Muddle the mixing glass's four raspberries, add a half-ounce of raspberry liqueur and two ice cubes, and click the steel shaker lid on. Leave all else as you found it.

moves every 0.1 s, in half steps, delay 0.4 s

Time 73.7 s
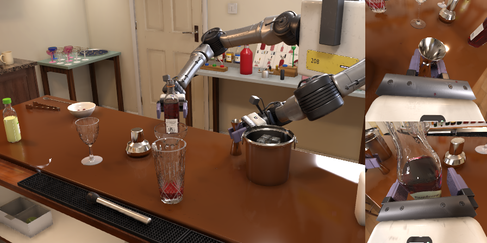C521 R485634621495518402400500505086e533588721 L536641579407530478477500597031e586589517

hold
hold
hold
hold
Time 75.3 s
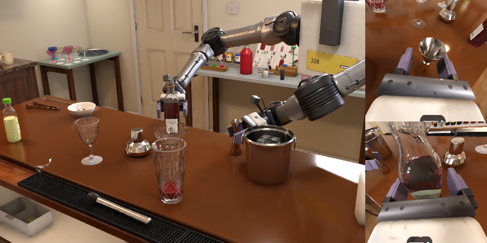C521 R485634622496517402400500505086e534587722 L537639579407530478477500597056e586588517

R500386528 L510386503e497424492
R500376516 L506378501e501422490
R501372510 L504374501
R501372508 L504378501
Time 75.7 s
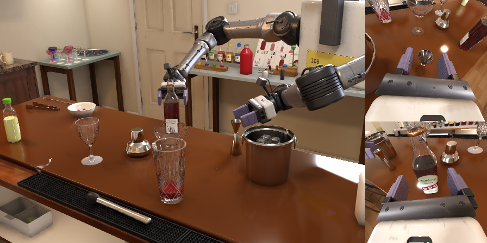C521 R485623636495518402400500505086e540575730 L542623580407530478477500597056e586580514

R499382508 L504388501
R499400508 L504404501
R501428504 L502432502
R500454502 L500458500
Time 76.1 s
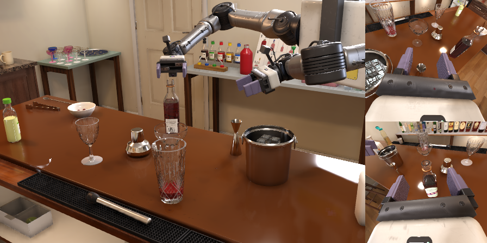C521 R486597641495518402400500505086e546560736 L544596580407530478477500597056e586563511

R500478502 L500480500
hold
L500500500
hold
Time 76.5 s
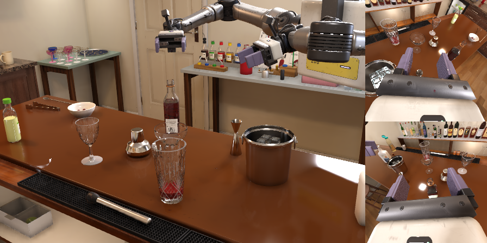C521 R486575642495518402400500505086e551553738 L545576581407530478477500597056e588550510

B501500500
B509503500
B523509500
B537514500
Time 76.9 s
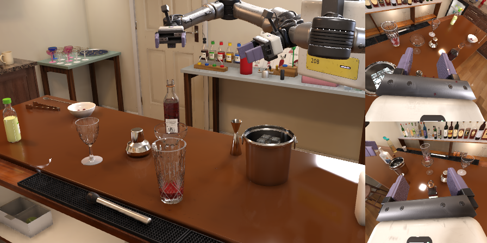C521 R486572643495518402400500505086e552552738 L545573581407530478477500597056e589549510

B545517500
B547518500
B542516500
B531512500
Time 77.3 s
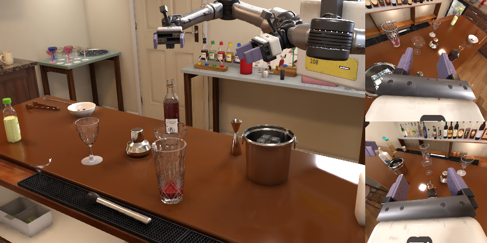C521 R483572640495518402400500505086e549552734 L542573578407530478477500597056e586549506

B515506500
hold
hold
hold
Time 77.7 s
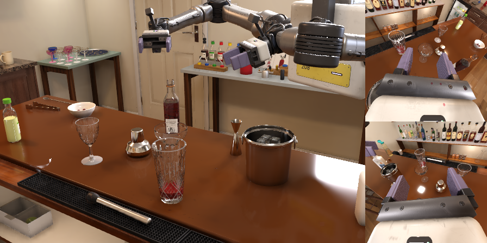C521 R471572621495517402400500505086e537552717 L530573559407530478477500597056e574549489

R500500498
hold
hold
L504504497501498494483
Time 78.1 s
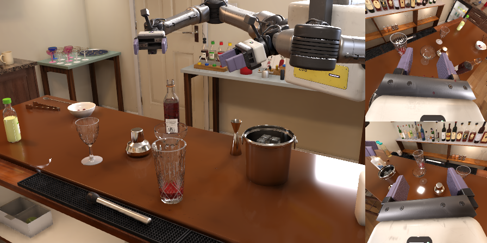C521 R469572619495518402400500505086e534552714 L528573557407530478477500597056e571549486

L507510495504498487500
L511518492509496479500e507496491
L515524490512494470500e511484490
L520532487515492460500e514480486
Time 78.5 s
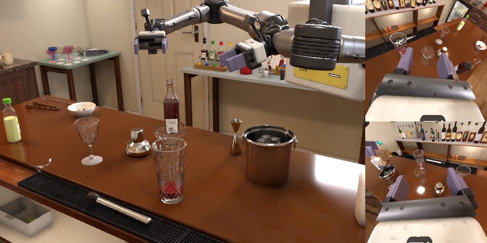C521 R469572618495517402400500505086e534552714 L528573557407530478477500597056e572549486

L528540484519492451500e519484479
L532542481520490445500
L535544479522488440500
L538546481524488438500
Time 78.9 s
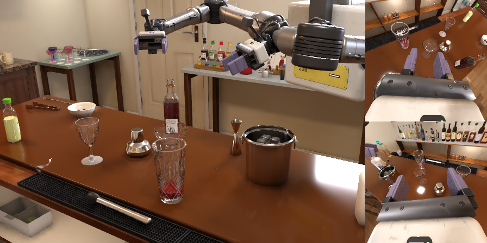C521 R469572618495517402400500505086e534552714 L530577555414545477473498596039e573548484

L540546480524488438500
L549552475522488442500
L558556468519488451500
L561558463516488459500
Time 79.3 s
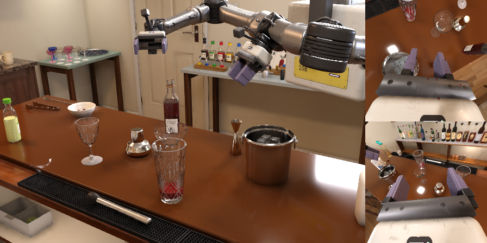C521 R469572618495517402400500505086e534552714 L537586551441579481465496594039e577549479

L557554464514488468500
L546542471509490479500
L530526482504494487500
L515512492501496494500
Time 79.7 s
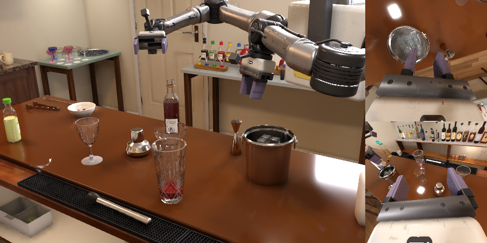C521 R469572618495517402400500505086e534552714 L547597545481598493455498589039e582560471

hold
L500500500500500500500
hold
L498502500
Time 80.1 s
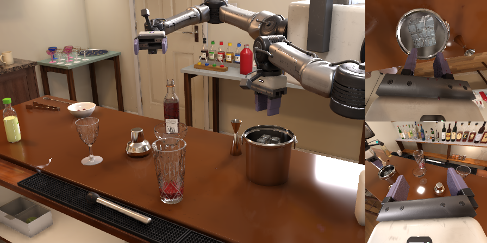C521 R469572618495517402400500505086e534552714 L558606539499600500448500586039e589569464

L496506499500494500500
L494514497500488500500
L489524493500478500500
L484534490500470500500
